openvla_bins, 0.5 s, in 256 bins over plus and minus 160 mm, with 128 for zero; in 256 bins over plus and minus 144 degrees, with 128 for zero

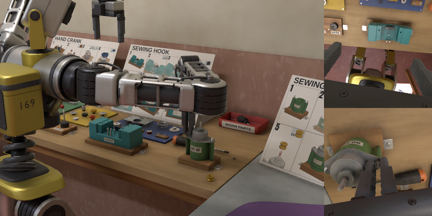R 83 70 1421, 0 95 31, -88 -15 45, 9. L -180 -241 1524, 0 95 31, 75 20 -63, 110. Base. Camera 608, 0 -95 -31

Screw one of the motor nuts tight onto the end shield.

128 128 128 128 153 136 0 128 128 128 128 128 128 255 128 128 128
